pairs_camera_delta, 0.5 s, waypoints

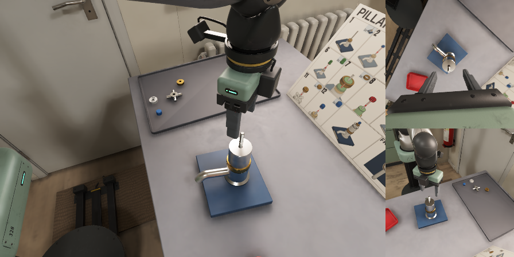R 91 -20 404, 9 64 76, 52 -68 51, 64. Base. Camera 530, -9 -64 -76

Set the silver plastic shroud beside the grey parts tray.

position x=+5 y=+14 z=+7 rotation rx=+0.1 ry=+0.6 rz=+0.7 | base forward=+0 left=+0 turn_left=+0.0
